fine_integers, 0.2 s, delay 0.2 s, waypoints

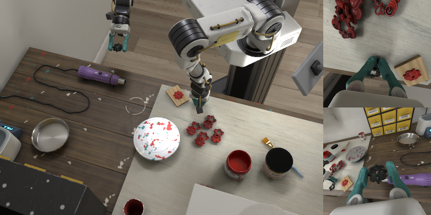R 460 -141 200, 53 76 -37, 82 -57 0, 40. L 246 142 15, 0 0 -100, 70 -71 0, 4. Camera 635 724 1256, -17 -45 -88, -89 45 -6
45962,-14061,20024,-19901,-10348,-13510,3993,24625,14190,1502,-29063,-11872,17,442

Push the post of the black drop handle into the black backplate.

45968,-13983,20035,-19866,-10497,-13414,3025,23282,12902,1508,-29067,-11881,18,197
